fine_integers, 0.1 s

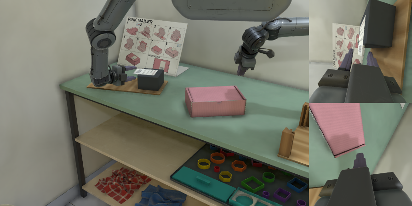R 347 -79 176, 51 13 -85, 82 24 52, 0. L 499 447 86, 82 -55 -14, -11 8 -99, 44. Base. Camera -1026 12 686, 88 19 -44, 20 -98 -2
34733,-7857,17620,16480,21840,6034,0,49913,44729,8578,-9333,17593,-15346,4429,0,0,0

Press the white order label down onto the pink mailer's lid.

32387,-3084,17248,15536,22995,6066,0,50259,44452,8573,-9361,17674,-15273,2429,-10,1,2
